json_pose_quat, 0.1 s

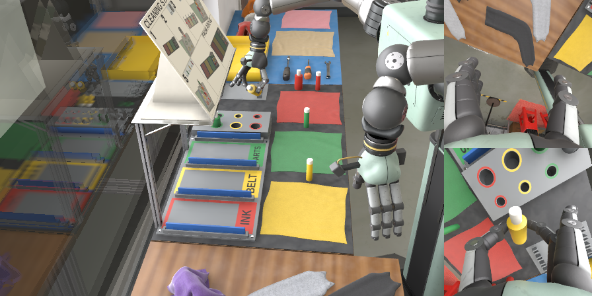R 419 -576 130, 19 19 -96, 73 -68 1, 27, tips 0 -24 144, 23 83 143, 0 21 146, -23 78 145. L 380 410 376, 0 0 -100, 0 -100 0, 126, tips 0 76 145, 23 -74 147, 0 -74 147, -23 -74 147. Base. Camera 765 1136 1097, -10 -81 -58, -98 17 -7
{"right": {"position": [0.419, -0.576, 0.130], "rotation": [0.051, -0.909, -0.394, -0.128], "gripper": 0.027, "thumb": [0.000, -0.024, 0.144], "index": [0.023, 0.083, 0.143], "middle": [0.000, 0.021, 0.146], "ring": [-0.023, 0.078, 0.145]}, "left": {"position": [0.380, 0.410, 0.376], "rotation": [0.000, 1.000, 0.000, -0.001], "gripper": 0.126, "thumb": [0.000, 0.076, 0.145], "index": [0.023, -0.074, 0.147], "middle": [0.000, -0.074, 0.147], "ring": [-0.023, -0.074, 0.147]}, "base": [0.000, 0.000, 0.000]}

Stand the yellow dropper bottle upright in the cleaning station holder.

{"right": {"position": [0.430, -0.564, 0.131], "rotation": [0.077, -0.902, -0.381, -0.190], "gripper": 0.013, "thumb": [0.000, -0.010, 0.140], "index": [0.023, 0.089, 0.140], "middle": [0.000, -0.001, 0.138]}, "left": {"position": [0.380, 0.411, 0.376]}}
